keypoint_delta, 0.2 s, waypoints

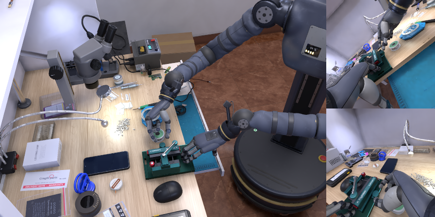R -55 864 699, 21 69 -69, -96 -1 -30, 16, tips 15 25 124, 15 69 125, 6 43 74, -10 40 66, -22 39 60. L 84 907 647, -18 98 -3, 98 18 13, 96, tips 15 12 123, 21 -105 124, 4 -109 125, -13 -107 122, -28 -104 102. Camera 923, -4 71 70, 100 5 0

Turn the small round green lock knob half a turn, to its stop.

R484503494520500514532501507t500500500i500500500m500500500r500500500l500500500 L494522499516491503526514505t500500500i500499500m503520504
